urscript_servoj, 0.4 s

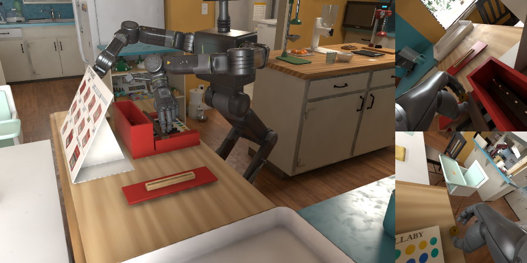R joints 108 42 -119 86 65 -80 107, 587 -339 914, 0 0 -100, 54 -84 0, 37, tips 15 21 124, 24 73 126, 6 73 125, -10 40 66, -21 39 60. L joints 102 31 -101 84 65 -105 118, 569 248 963, -2 3 -100, -35 -94 -2, 19, tips 15 -29 124, 21 -64 125, 4 -63 125, -10 -40 66, -22 -39 60. Torso joints 265. Base. Camera 1158 1079 1416, -61 -67 -42, -74 67 1
servoj([1.8908, 0.7245, -2.0750, 1.4964, 1.1420, -1.3929, 1.8590]) # right
rq_move(157) # right
set_thumb([0.015, 0.021, 0.124]) # right
set_index([0.024, 0.073, 0.126]) # right
set_middle([0.006, 0.073, 0.125]) # right
set_ring([-0.010, 0.040, 0.066]) # right
set_little([-0.021, 0.039, 0.060]) # right
servoj([1.7858, 0.5382, -1.7579, 1.4581, 1.1430, -1.8370, 2.0579]) # left
rq_move(203) # left
set_thumb([0.015, -0.029, 0.124]) # left
set_index([0.021, -0.064, 0.125]) # left
set_middle([0.004, -0.063, 0.125]) # left
set_ring([-0.010, -0.040, 0.066]) # left
set_little([-0.022, -0.039, 0.060]) # left
set_torso([0.265])
set_base([0.000, 0.000, 0.0000])

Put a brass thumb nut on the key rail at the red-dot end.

rq_move(156) # right
set_index([0.023, 0.072, 0.125]) # right
set_little([-0.022, 0.039, 0.060]) # right
servoj([1.7712, 0.5387, -1.7603, 1.4582, 1.1332, -1.8275, 2.0646]) # left
rq_move(243) # left
set_thumb([0.017, -0.038, 0.122]) # left
set_index([0.020, -0.055, 0.123]) # left
set_middle([0.004, -0.064, 0.125]) # left
set_little([-0.021, -0.039, 0.060]) # left
set_base([0.000, 0.000, 0.0001])
